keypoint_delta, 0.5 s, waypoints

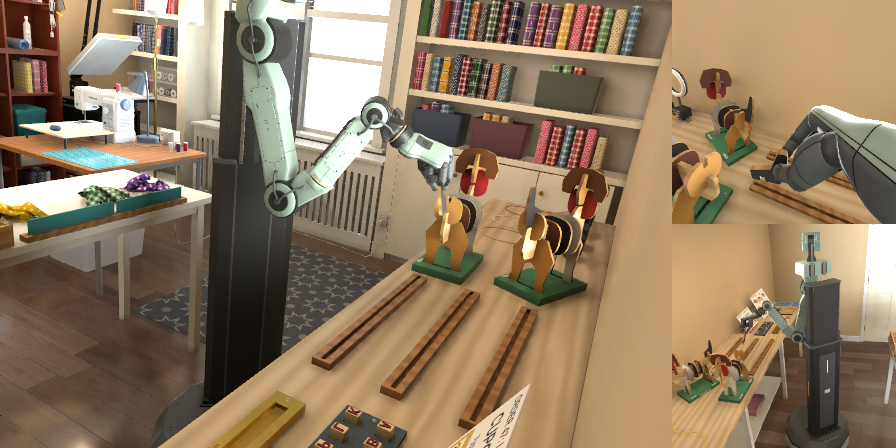R 310 308 1363, 36 88 32, 86 -18 -48, 0, tips 19 43 148, 22 66 150, 8 54 76, -13 51 67. Base. Camera 632, 3 31 95, 99 -11 0

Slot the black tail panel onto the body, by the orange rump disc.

R565469596474492528473501526t503515495i502485494m500500500r500501500 B500500500
